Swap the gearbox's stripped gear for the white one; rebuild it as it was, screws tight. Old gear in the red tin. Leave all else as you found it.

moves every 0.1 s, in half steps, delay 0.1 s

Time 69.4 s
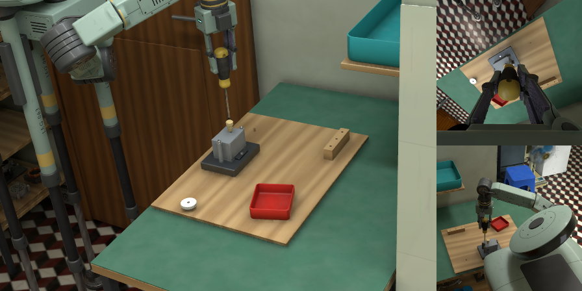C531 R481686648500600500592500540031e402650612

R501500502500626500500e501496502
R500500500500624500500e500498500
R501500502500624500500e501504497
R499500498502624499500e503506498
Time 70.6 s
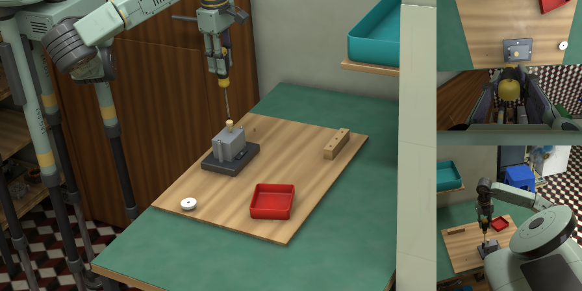C531 R481686648500600500435500424031e403650612

R500500500500626500500e497494504
R500500500500626500500e500500500
R500500500500616500500e506510494
R500500500500574500500e508512493
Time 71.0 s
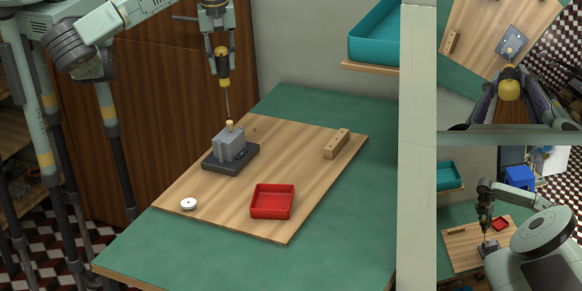C531 R481686648500600500400500503031e402650612

R500500500500530500500
hold
hold
R500502500500500500500
R500506500
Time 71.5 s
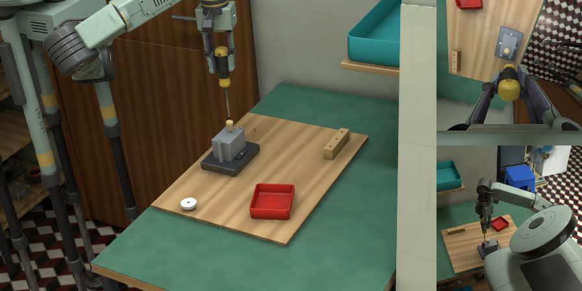C531 R481686648500600500403500525031e403652611

R502510499
R502510499500494500500
R500508500500456500500
R500504500500412500500
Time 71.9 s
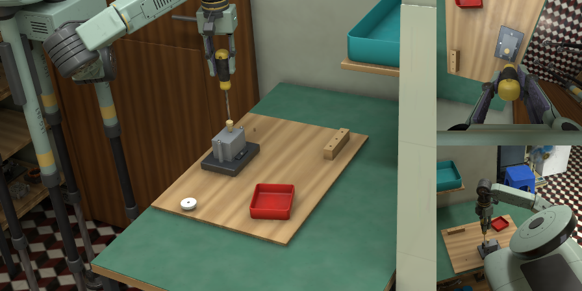C531 R482688648500600500402500521031e403652611

R500504500500388500500
R500506500500386500500e518534488
R500506500500388500500e501508497
R500506500500388500500e499506498
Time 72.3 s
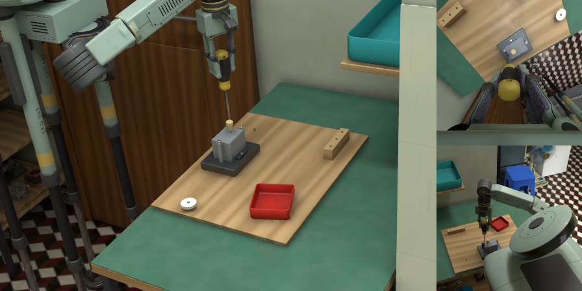C531 R481688648500600500415500447031e408660608

R499506498500384500500e501506497
R499506498500384500500e497500499
R499506498500384500500e494494501
R500506500498384501500e500502500
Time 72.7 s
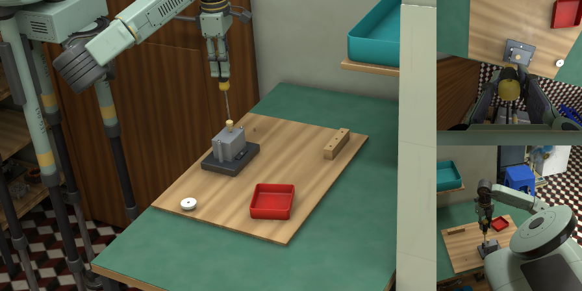C531 R481688648500600500481501402031e408661607

R500506500498384501500e502502499
R500506500498384501500e500500500
R499506498500384500500e496498500
R501506497500386500500e496500500
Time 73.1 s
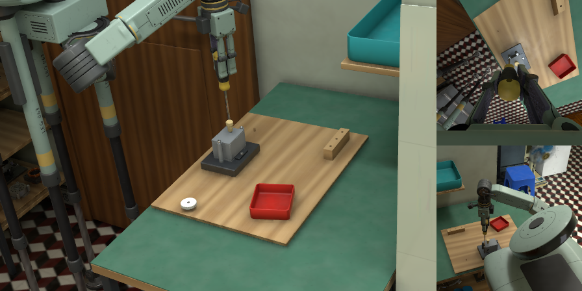C531 R481688648500600500560500420031e408660607

R500506496500384500500e497502499
R502506499498384501500e502504499
R502508499498386501500e502502499
R503508501498384501500e499500498
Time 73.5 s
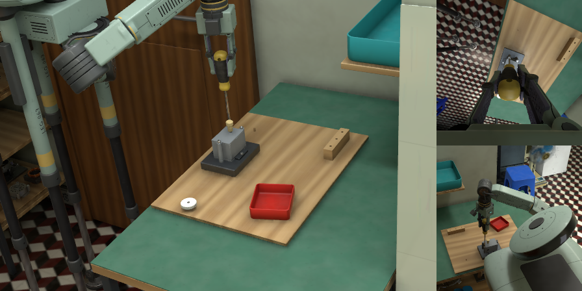C531 R481688648500600500599500490031e408661607

R501508497500386500500e496504497
R502508499500384500500e496504497
R502508499500384500500e494496501
R502508499500386500500e499504498
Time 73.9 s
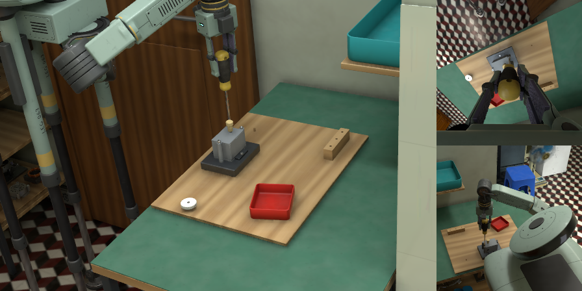C531 R481688648500600500575500566031e408661607

R502508499500384500500e503510496
R502508499500392500500e512522493
R502508499500432500500
R502508499500472500500
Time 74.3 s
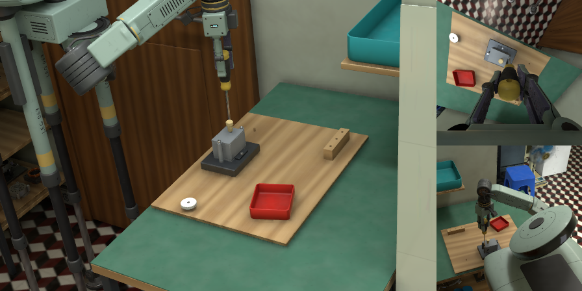C531 R481688648500600500508500600031e409662607

hold
hold
R500498500
R500488500
R500486500
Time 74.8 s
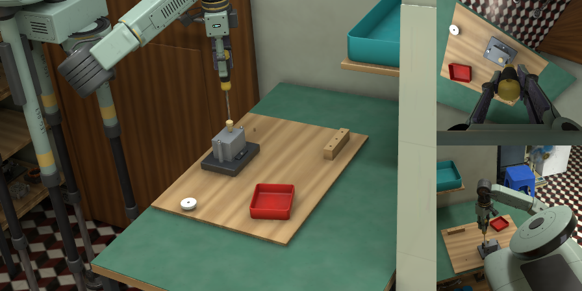C531 R482688648500600500502500600031e410663607

R500490500500508500500
R499496498500550500500
R499498498500596500500e466450517
R500498500500618500500
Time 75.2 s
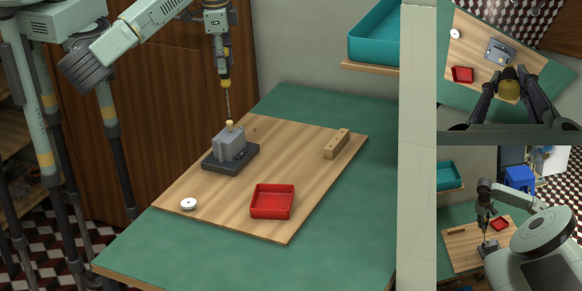C531 R482686648500600500516500599031e409660608

R499498503499622498500
R499500503499622498500e480472513
R498500497502626499500e492494502
R499500498502626499500e498504497
